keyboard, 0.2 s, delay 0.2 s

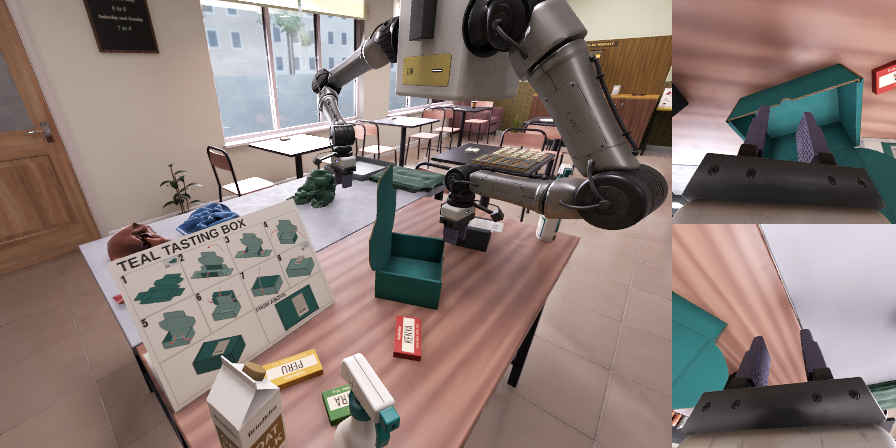R 18 373 1119, 0 100 0, -53 0 85, 40. L 333 435 792, 0 100 0, -77 0 -64, 36. Base. Camera 613, -1 44 90, 100 3 0

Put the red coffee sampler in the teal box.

B -25 39 -7.2
